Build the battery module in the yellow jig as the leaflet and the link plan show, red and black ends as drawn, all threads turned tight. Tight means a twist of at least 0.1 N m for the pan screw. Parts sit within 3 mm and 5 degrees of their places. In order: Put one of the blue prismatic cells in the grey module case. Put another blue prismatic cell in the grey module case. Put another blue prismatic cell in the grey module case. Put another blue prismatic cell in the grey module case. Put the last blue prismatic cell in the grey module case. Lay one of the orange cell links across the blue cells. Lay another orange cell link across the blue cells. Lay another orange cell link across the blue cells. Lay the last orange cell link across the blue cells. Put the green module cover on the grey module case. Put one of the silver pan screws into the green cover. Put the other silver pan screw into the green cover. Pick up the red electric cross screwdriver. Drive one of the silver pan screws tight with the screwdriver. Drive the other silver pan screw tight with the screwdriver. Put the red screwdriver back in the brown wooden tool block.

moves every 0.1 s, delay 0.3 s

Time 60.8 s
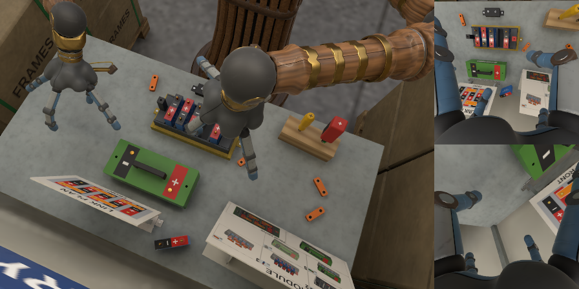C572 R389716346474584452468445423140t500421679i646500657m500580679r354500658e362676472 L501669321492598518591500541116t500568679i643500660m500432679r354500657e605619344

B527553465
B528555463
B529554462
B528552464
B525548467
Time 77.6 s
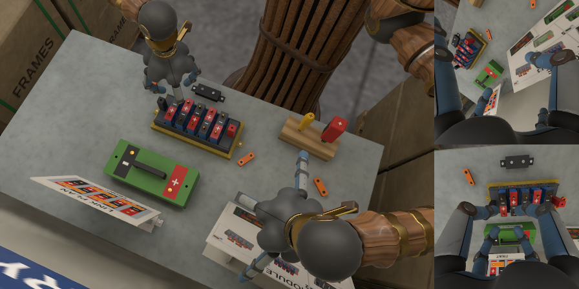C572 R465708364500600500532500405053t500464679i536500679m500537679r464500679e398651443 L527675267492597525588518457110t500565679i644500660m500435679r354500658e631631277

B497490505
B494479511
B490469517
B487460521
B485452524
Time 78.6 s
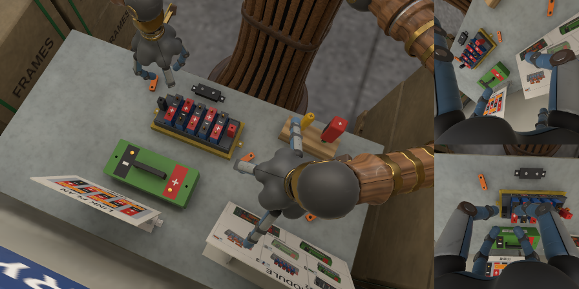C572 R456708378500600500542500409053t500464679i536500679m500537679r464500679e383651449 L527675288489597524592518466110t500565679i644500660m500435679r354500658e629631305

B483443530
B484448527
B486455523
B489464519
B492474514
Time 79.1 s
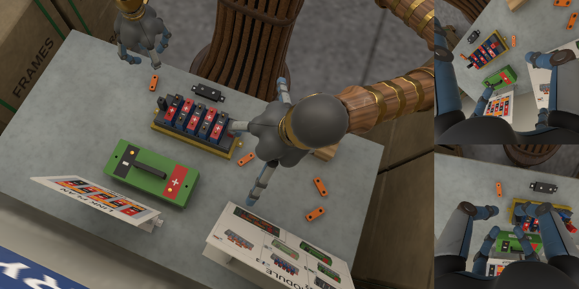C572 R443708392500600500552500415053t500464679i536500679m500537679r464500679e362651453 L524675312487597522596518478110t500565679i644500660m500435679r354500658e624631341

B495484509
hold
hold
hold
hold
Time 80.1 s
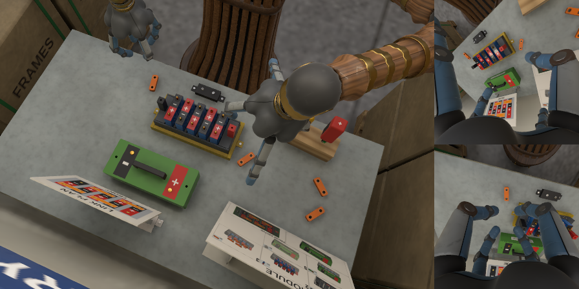C572 R437708398500600500557500418053t500464679i536500679m500537679r464500679e351651455 L523675322485597522597518483110t500565679i644500660m500435679r354500658e620631360

Lt500501500
Lt500508502i497500502m500493502r505500504
Lt500520503i485500510m500478503r517500512
Lt500533502i476500515m500464501r529500518
Lt500533499i479500511m500464498r530500516
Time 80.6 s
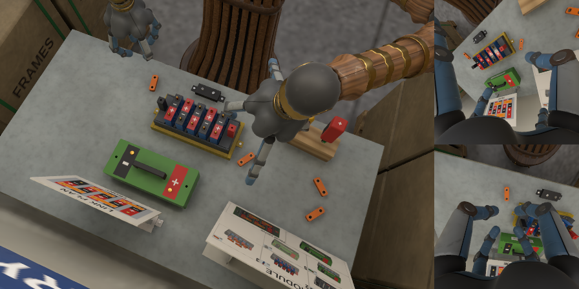C572 R437708398500600500557500418053t500464679i536500679m500537679r464500679e351651455 L523675322486597522597518483113t500567679i643500661m500434679r355500658e620631360

Lt500524497i483500506m500475496r521500510
Lt500511498i491500502m500488498
Lt500506499i496500500
Li499500500m500499500
hold
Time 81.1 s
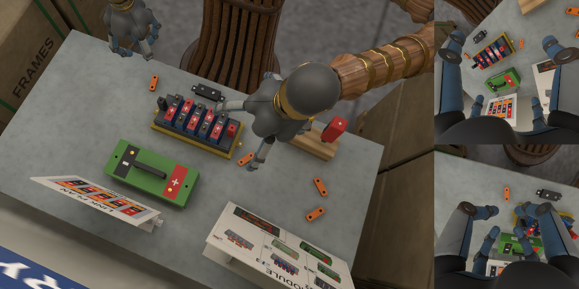C572 R437708398500600500557500418053t500464679i536500679m500537679r464500679e351651455 L523675322486597522597518483193t500606680i612500679m500393679r388500678e620631360

R500502501 L500501502t500494500i496500500m500504500r505500501
R500509502 L500509502t500495500i495500500m500505500r506500501
R500519502 L500519501t500492500i492500500m500508500r509500501
R500531501 L500531501t500493500i496500500m500504500r505500500e501516497
R500540501 L500539501t500493502i488500503m500511503r512500503e502521497
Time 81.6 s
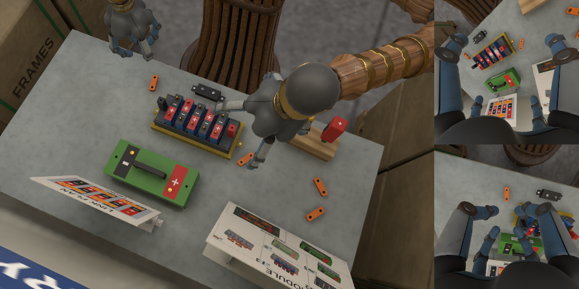C572 R437710398500600500557500418053t500464679i536500679m500537679r464500679e351652455 L523677323486597522597518483192t500605679i606500679m500394679r394500679e620632360

R501545502 L501545502t500502500i498500500m500501500r501500500e504525498
R501546502 L501547502t500499499i494500499m500506499r505500499e503527498
R500544502 L500547502t500493498i493500498m500506498r506500498e502528498
R500539502 L500546502t500490499i491500499m500509499r508500499e502527499
R500530501 L500547502t500490500i489500500m500511500r510500500e501527499
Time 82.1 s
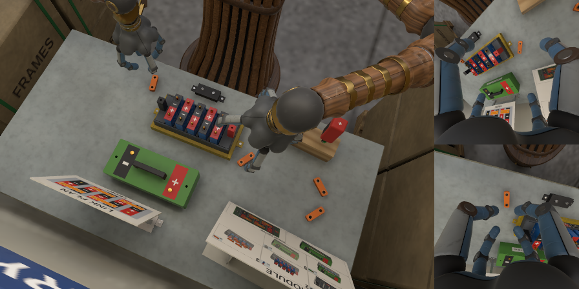C572 R437730398500600501557500418053t500464679i536500679m500537679r464500679e351663456 L523697323486597522597518483178t500600680i597500680m500402681r403500681e622641360

R500519501 L500547502t500492500i488500500m500511500r511500500e500528500
R500507501 L501547502t500493500i488500500m500511500r511500500e499527500
R500501502 L501546502t500494500i488500500m500511500r511500500e500526501
L500543502t500493500i488500500m500512500r511500500e497525500
L500540502t500492500i488500500m500512500r511500500e497522500
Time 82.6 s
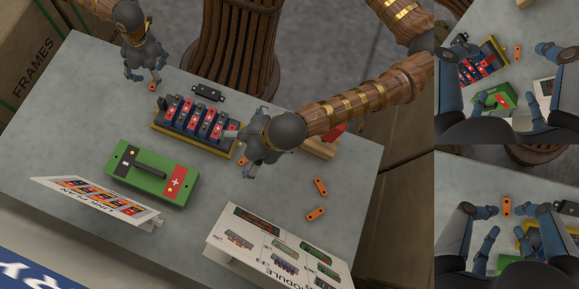C572 R437747399500600500557500418053t500464679i536500679m500537679r464500679e351674457 L523724323486596522597518483150t500587679i582500679m500417679r416500679e624656360

L500529501t500492500i488500500m500512500r511500500
R500500501 L500518501t500491500i488500500m500512500r512500500
L500507501t500491500i488500500m500512500r512500500
Lt500489500i488500500m500512500r512500500
Lt500488500i488500500m500512500r512500500
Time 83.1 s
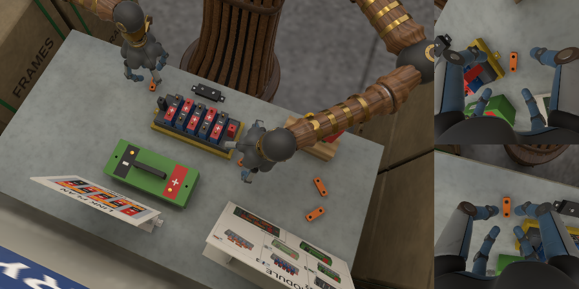C572 R437747399500600500557500418053t500464679i536500679m500537679r464500679e351674458 L523745323486596522597518483122t500575679i565500679m500434679r432500679e623668360

Lt500488500i488500500m500513500r513500500
Lt500488500i488500500m500513500r513500500
Lt500488500i488500500m500513500r513500500
Lt500488500i494500500m500511500r512500500
R499500501 Lt500488500i495500500m500506500r506500500
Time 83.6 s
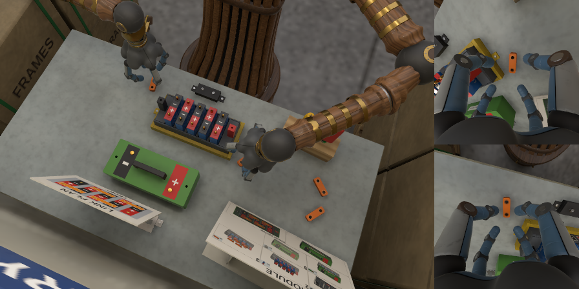C572 R437747399500600500557500418053t500464679i536500679m500537679r464500679e351674458 L523746323486597522597518483087t500558679i547500679m500452679r450500679e623669360

Lt500488500i496500500m500504500r505500500
Lt500496498i492500497m500508497r508500497
Lt500499500i499500500m500501500r502500500
Lt500497500i499500500
L500505501t500491498i490500497m500510496r511500496
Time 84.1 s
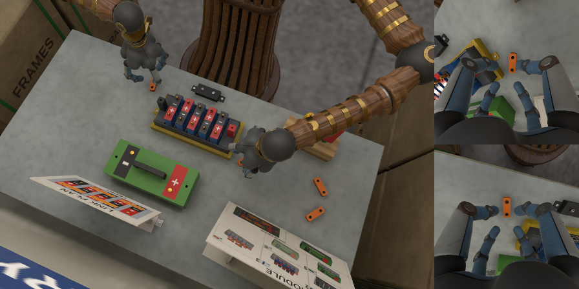C572 R437747398500600500557500418053t500464679i536500679m500537679r464500679e351674458 L523746323486597522597518483055t500539679i537500679m500464679r463500679e623669360

L500513502t500500501i501500500m500499500r499500500e495506499
R500499501 L500521502t500499501i502500501e497510501
L500527501e496515501
L500527501e495516500
L500521501e496511500
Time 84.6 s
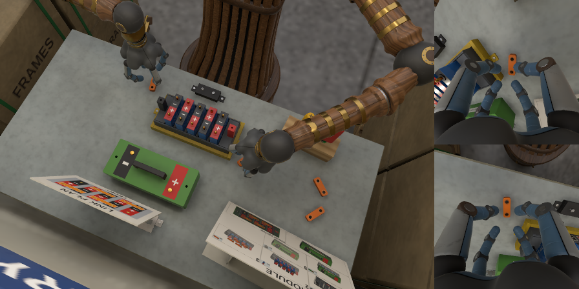C572 R437747398500600500557500418053t500464679i536500679m500537679r464500679e351674458 L523750323486597522597518483046t500535678i531500677m500470677r470500677e623670361

L500515501
L500511501
L500506501
Lt500500501i499500500r500500501
Lt500497501i495500500m500504501r504501501
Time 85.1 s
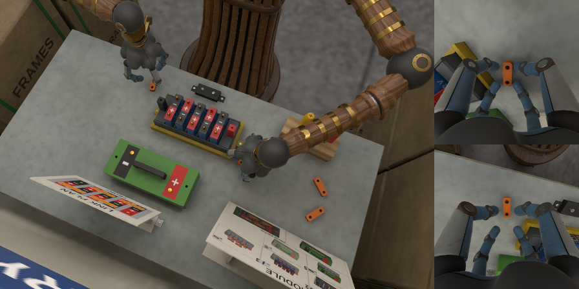C572 R437747398500600500557500418053t500464679i536500679m500537679r464500679e351673458 L523762323486597522597518483049t500534679i535500679m500465679r465500679e622677361

hold
L499503502t500497501i495500500m500505500r504501500
Lt500497501i495500500m500506500r504501501
Lt500497501i495500500m500506500r504501501
Lt500497501i495500500m500506500r504500501
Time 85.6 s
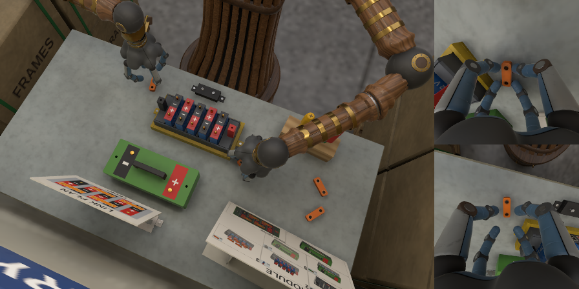C572 R437747398500600500557500418053t500464679i536500679m500537679r464500679e351674458 L523763323486597521597518483040t500529678i531500679m500468680r470499678e621677361

Lt500497500i494500499m500507499r504500500
Lt500499500i496500498m500504498r503500499
Lt500497498i492500496m500508496r507500497
Lr507500496
L501502500t500495498i493501497m499508497r508500496
L502501495t500494498i494502498m498507497r509499496
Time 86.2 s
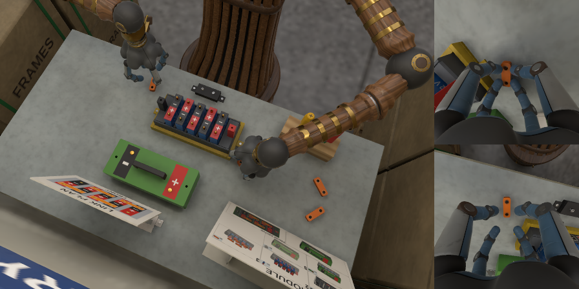C572 R437747399500600500557500418053t500464679i536500679m500537679r464500679e351674458 L523763323486597521597518483029t500524679i525499679m500475679r475500679e621677361

L503501491
L504501490i493504498m496508497r505498498
L505501490i493504497
L505501491t500496498m496507497
L504501493t500498499i497502499m498503499r502499499
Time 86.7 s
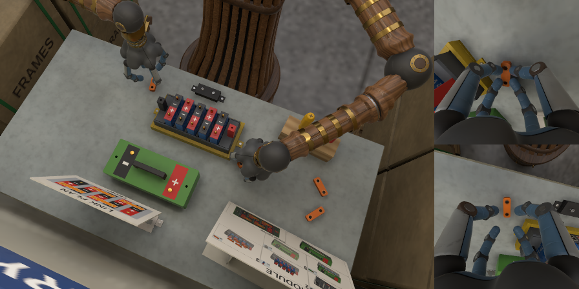C572 R437747399500600500557500418053t500464679i536500679m500537679r464500679e351673458 L524763320485596522597519483026t500522678i524498678m502477678r479501677e621678361

Lt500501500i501500500m500499500r500500499
Lr499500500
Lt500502500i502500500m500498500r498500500
Lt500503500i503500500m499497500r497500500
L500500501t500505500i505501500m499495500r495500500
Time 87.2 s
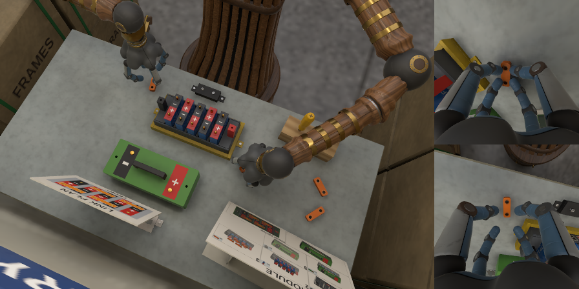C572 R437747399500600500557500418053t500464679i536500679m500537679r464500679e351673458 L525763317485596522597519483027t500523678i524498678m503476679r479501677e620678361

Lt500513500i512502500m498488500r489500501
Lt500519501i517502501m497482501r485499502
Lt500520502i511501501m498487501
Lt500517502m499494501r490499502
Lt500513502r493500501
Lt500506502i498500499m500502499r498500500
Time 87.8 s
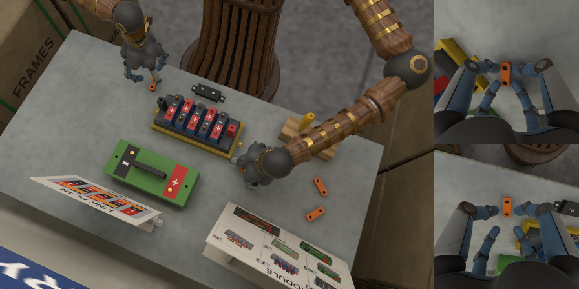C572 R437747398500600500557500418053t500464679i536500679m500537679r464500679e351673458 L525763317486597522597518483052t500535677i537500678m501463678r467500678e620678361

Lt500498501i493500498m500507498r504500499
Lt500494500i491500497m500509497r508500498
hold
hold
Lt500503502i507500502m500493502r492500502
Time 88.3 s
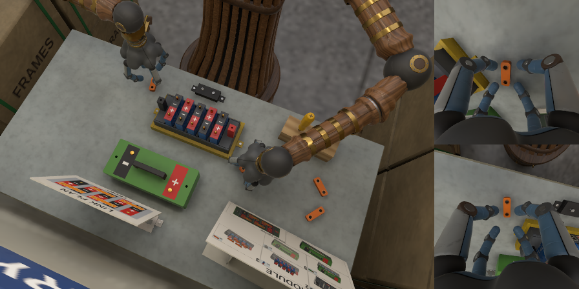C572 R437747399500600500557500418053t500464679i536500679m500537679r464500679e351673458 L526763317486597521597517483058t500541677i536500678m500463678r464500678e620677360

Lt500504503
hold
L500496502t500505503
L500488502t500504503m500500501r498500501
L499480502496500499500t500500501i500501500m500501500r501500500e501484497
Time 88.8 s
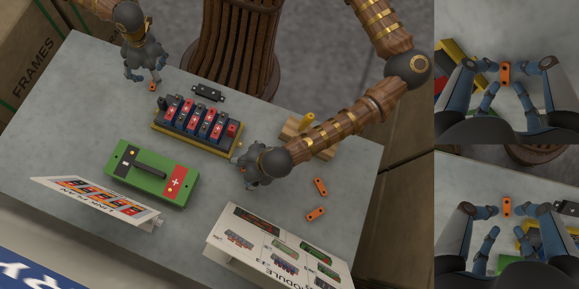C572 R437747399500600500557500418053t500464679i536500679m500537679r464500679e351673458 L525763317486597521597518483055t500537677i538500678m500462678r463500678e620677360

L499476503491500495500t500494498i495500499m500506498r506500498
L498475504489501493500t500496499i498500501m500502500r503500500
L497477505489502493500t500496499i498500500m500503500r502500500
L497482504490501494500t500500501i502500501m500498501r498500501
L497486504493501495500i500500501m500500501r500500501
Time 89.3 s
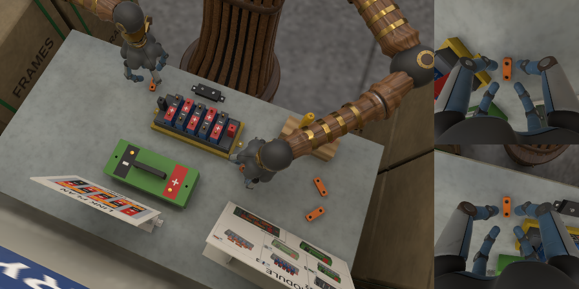C572 R437747398500600500557500418053t500464679i536500679m500537679r464500679e351673458 L525756317489598515598513482057t500539679i538500678m500462678r462500678e622671360

L498491503497501497500t500501500
L500496501499500499500i499500500
L501499501
hold
hold
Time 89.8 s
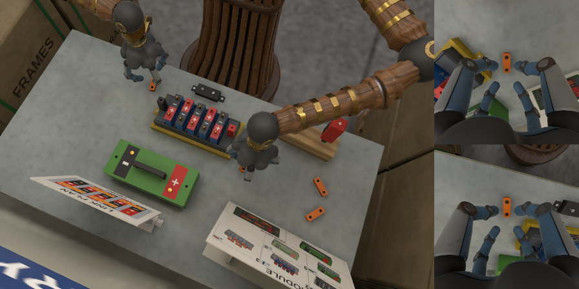C572 R437747398500600500557500418053t500464679i536500679m500537679r464500679e351673458 L524747318500600500598500479054t500537679i537500679m500463679r463500679e620661358

L500505501
L500513501e495507498
L500522501e494512498
L500527502e495516499
L500526502e497514500
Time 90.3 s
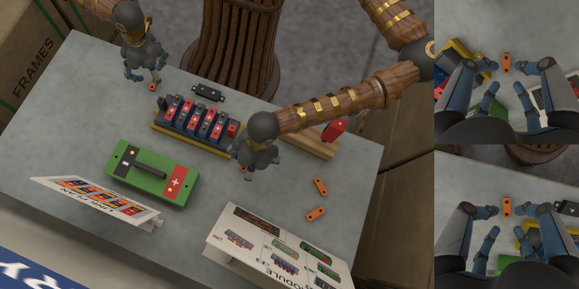C572 R437747399500600500557500418053t500464679i536500679m500537679r464500679e351673458 L525748318500600500598500479054t500537679i536500679m500463679r464500679e620662358

L501521501
L500515501
L500510501
L500506501
hold
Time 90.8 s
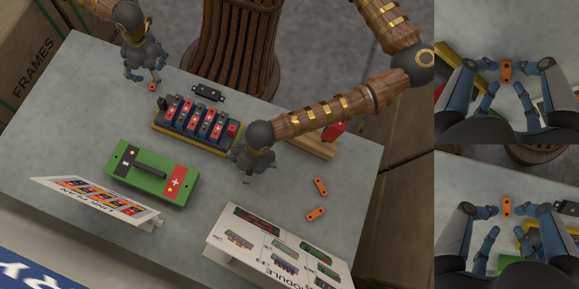C572 R437747398500600500557500418053t500464679i536500679m500537679r464500679e351673458 L525762318500600500598500479054t500537679i536500679m500463679r464500679e619669358

Lm500499500r499500500
Lt500496500i496500500m500504500r504500500
Lt500495500i495500500m500505500r505500500
Lr505500500
Lt500495500i495500500m500505500r505500500
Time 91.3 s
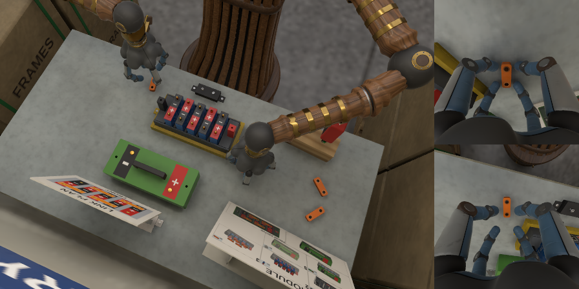C572 R437747399500600500557500418053t500464679i536500679m500537679r464500679e351673458 L525764318500600500598500479052t500536679i536500679m500464679r464500679e619670358

Lt500495500i495500500m500505500r505500500
Lt500495500i495500500m500505500r505500500
Lt500495500i495500500m500505500r505500500
Lt500498500i499500500m500505500r505500500
Lt500498499i496500498m500504498r504500498
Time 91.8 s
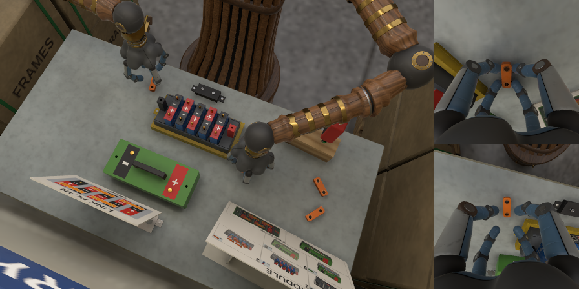C572 R437747399500600500557500418053t500464679i536500679m500537679r464500679e351673458 L524764318500600500598500479037t500528679i529500679m500472679r471500679e618670358

Lt500495497i491500496m500508496r508500496
Lt500494496i490500495m499509495r509499495
Lt500495497i492501496m499508496r508499496
hold
hold
L500491501m498507497r507498497
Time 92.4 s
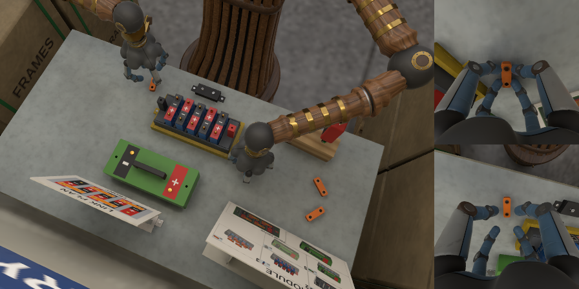C572 R437747398500600500557500418053t500464679i536500679m500537679r464500679e351673458 L525764318500600500598500479032t500526678i526499678m501474678r474501678e618670358

L500481501
L498468501500503500500
L495459502500506500500e498477496
L489455502500511500500i494503497e492472493
L481455502500516500500
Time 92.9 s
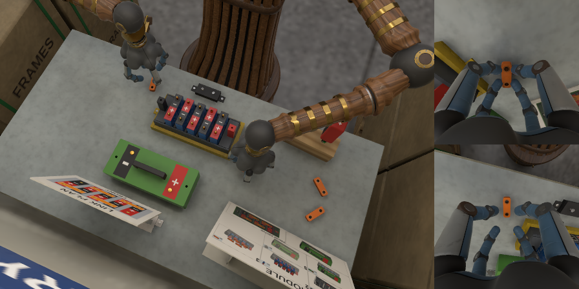C572 R437747398500600500557500418053t500464679i536500679m500537679r464500679e351673458 L524757318500600500597500477032t500526678i526499678m501475678r474501678e619667358

L469463503501517500500
L459473504501517499500
L453483507500518499500e458491482
L451489512500518500500e458493485
L453492517500517501500e458498487
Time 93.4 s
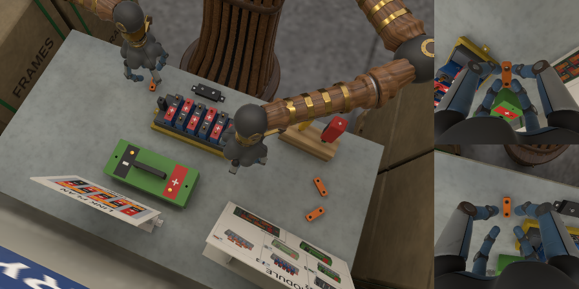C572 R437747399500600500557500418053t500464679i536500679m500537679r464500679e351674458 L511736319500600500587500451032t500526678i526500678m501475678r474501678e609655352

L455492523499517501500e461501489
L458491528499517501500e464499492
L461491531500517500500e463498493
L464492534500517500500e465500494
L466492536500517501500e466498497
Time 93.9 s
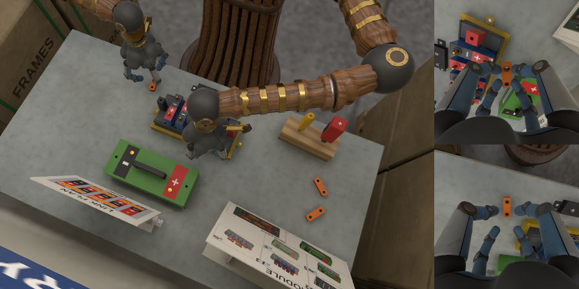C572 R437747398500600500557500418053t500464679i536500679m500537679r464500679e351673458 L485731328500600500566500425032t500526678i526500678m501475678r474501678e588652345

L469493537500515501500e468498497
L472493536500513501500e470500499
L479493529500508501500i494504497m497507496r507497496
L488497520501503500500
L495496509
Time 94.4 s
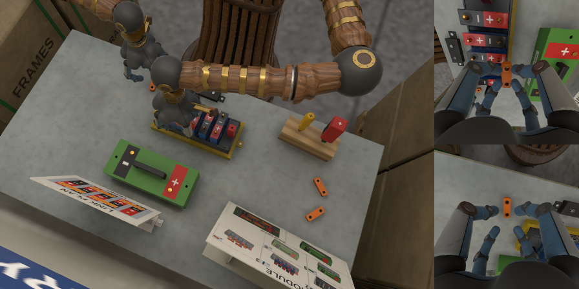C572 R436746398500600500557500418053t500464679i536500679m500537679r464500679e351673458 L467727345500600500543500410032t500526678i526500678m501475678r474501678e573651343

L500499504
hold
Lm496506497r507497497
hold
hold
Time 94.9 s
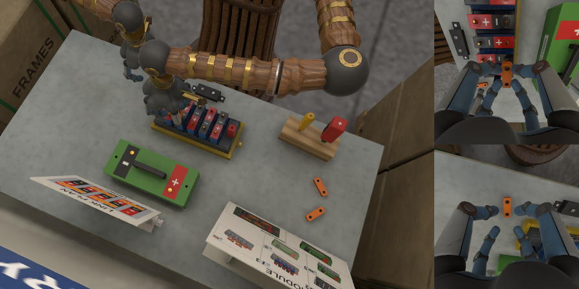C572 R436747399500600500557500418053t500464679i536500679m500537679r464500679e351674458 L462726353500600500538500407032t500527678i526500678m501475678r474501678e566650343

L501500500
hold
L502499500
hold
L501499501
hold
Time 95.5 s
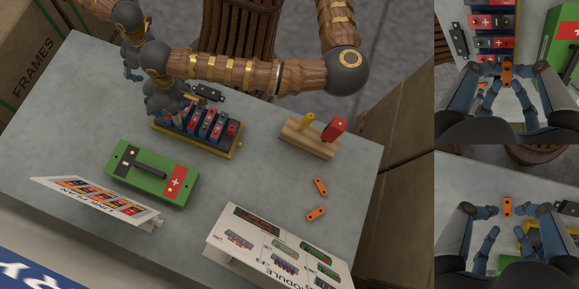C572 R436747399500600500557500418053t500464679i536500679m500537679r464500679e351674458 L462726352500600500538500408032t500527678i526500678m501475678r474501678e566650343

L500504501
L500511501499499499500
L501515502
L501514502
L501512501e497505499
L501509500
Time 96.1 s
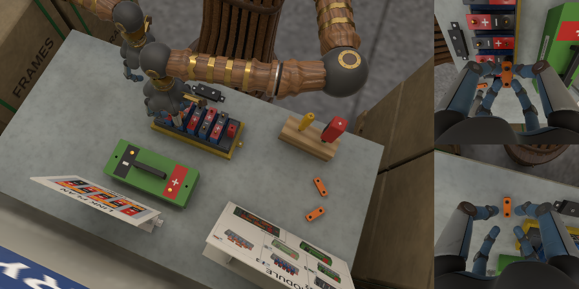C572 R436747399500600500557500418053t500464679i536500679m500537679r464500679e351674458 L462729353501600500539499408032t500527678i526500678m501475678r474501678e565652343

L501507501
L501508501
L501506501t500497499i497502499m498503499r503498499
Lt500501500i499500500m500501500r501500500
Li501500500m500499500r499500500
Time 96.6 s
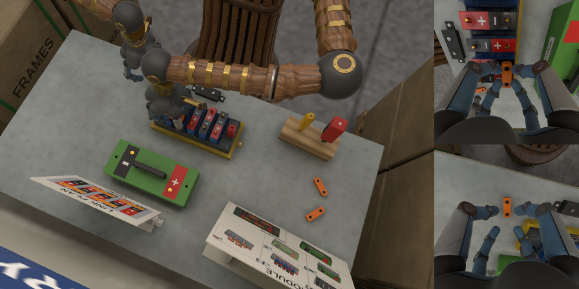C572 R436747399500600500557500418053t500464679i536500679m500537679r464500679e351673458 L462735353501600500539499408032t500527678i526500678m501475678r474501678e565654343

Lt500502500i502500500m500498500r498500500
Lt500502500i503500500m499497500r497499500
Lt500503500i503501500m499497500r497499500
Lt500504500i504501500m499496500r496499500
hold
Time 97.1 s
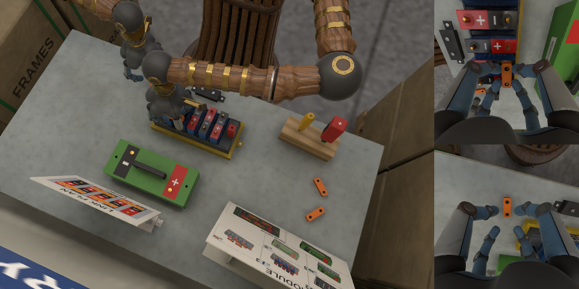C572 R436747399500600500557500418053t500464679i536500679m500537679r464500679e351673458 L462737353501600500539499408036t500529678i528500678m501473678r472501678e565655343

Lm500497500r497500500
L501499500t500501500i502500500m500497500r498500500
Li502500501m500497501r498500501
Lt500501501r498500501
hold
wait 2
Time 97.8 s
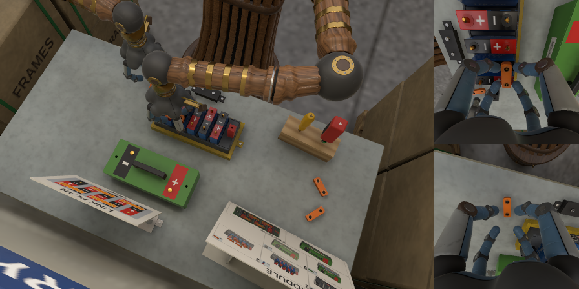C572 R436747399500600500557500418053t500464679i536500679m500537679r464500679e351673458 L462737353501600500539499408047t500534679i533500679m500467678r467500679e565655343

L501490501
L503480500t500502500i503500500m500497500r497500500
Re501502499 L512471496500497500500t500503500e510484500
L523468491500493500500e520480501
L535477486500489500500
L544489481500486500500
L548499479501485500500e546500506
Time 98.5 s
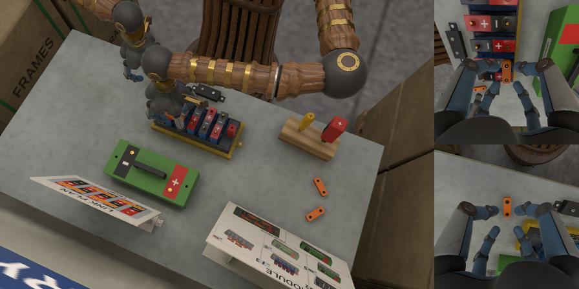C572 R436747399500600500557500418053t500464679i536500679m500537679r464500679e351674458 L465727351501600499542499409052t500536679i536500679m500464679r464500679e570648343

L548505479501484500500e545501508
L547509480500484500500
L547510480500484500500
L546510480500485499500e538507512
L546510480500485499500e537502514
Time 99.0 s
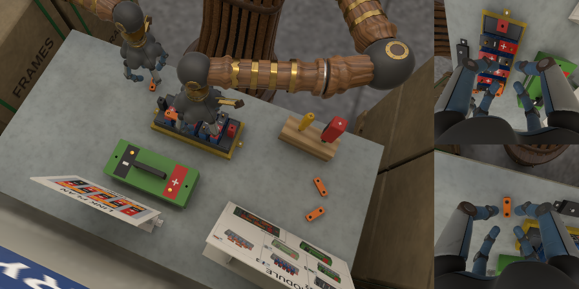C572 R437747399500600500557500418053t500464679i536500679m500537679r464500679e351674458 L487724342500600500563500422053t500537679i536500679m500464679r463500679e591647346

Re500499499 L546510480500484500500e536504516
L547510480500484500500e536507517
L547509480500485500500e532505517
L546511480500487499500e530507517
L545509479499492499500e528506517
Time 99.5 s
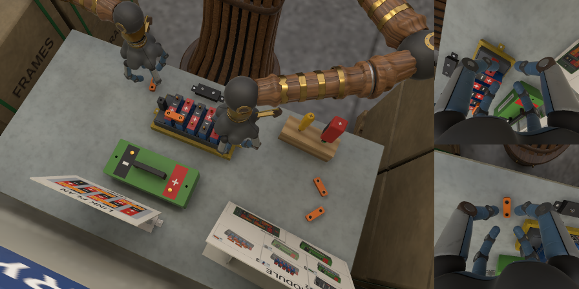C572 R437747399500600500557500418053t500464679i536500679m500537679r464500679e351674458 L513730331500600500584500445053t500537679i536500679m500464679r463500679e615651355

L545510480500496500500e525505517
L546510481e523504517
L546510481499500499500e520505516
L546509480e518504515
L546509480e517505515
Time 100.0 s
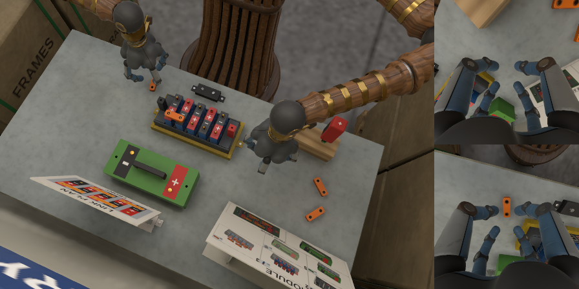C572 R437747398500600500557500418053t500464679i536500679m500537679r464500679e351673458 L539736319499600500593501463053t500537679i536500679m500464679r463500679e632654366

L546510480e515507514
L545509480e512507512
L544509481e510504510
L541508483e507504507
L531506487e505506506
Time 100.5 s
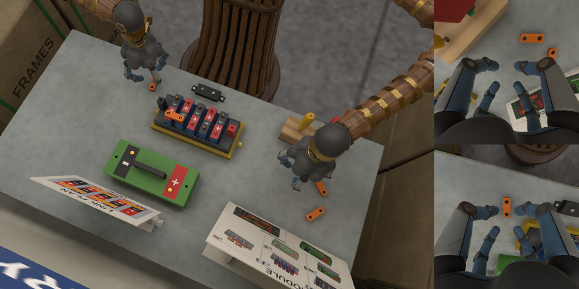C572 R437747398500600500557500418053t500464679i536500679m500537679r464500679e351673458 L565742308500600500593501462053t500537679i536500679m500464679r463500679e644657376

L521502491e502504503
L510501497e499502499
L502501500e499501499
L499498501
hold
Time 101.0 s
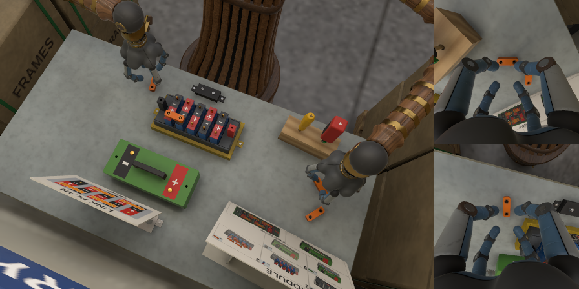C572 R437746398500600500557500418053t500464679i536500679m500537679r464500679e351673458 L585746299500600500593500463053t500537679i536500679m500464679r463500679e649659381

hold
hold
L499498501
L498498501
hold
hold
